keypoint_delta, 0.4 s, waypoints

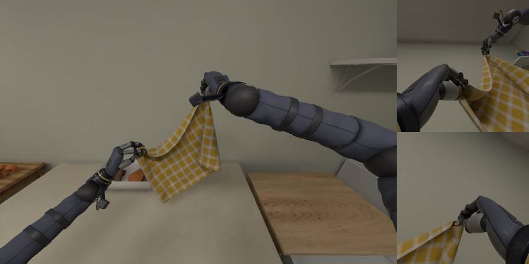R 23 80 508, -24 54 81, -15 -84 52, 0, tips 13 52 120, 21 56 125, 4 58 126, -13 51 122, -27 53 110. L -230 303 458, 73 5 68, -5 100 -3, 0, tips 14 -57 117, 26 -48 122, 2 -60 126, -13 -51 122, -28 -52 109. Base. Head 0 25. Camera 1509, 0 42 91, 100 0 0

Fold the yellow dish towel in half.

R505561504519509499522509501t507524485i499480490m501488494r500500500l500500500 L447473530504545480510546484t506482488i494510495m503513494r500500500l500500500 B500500500 E500500
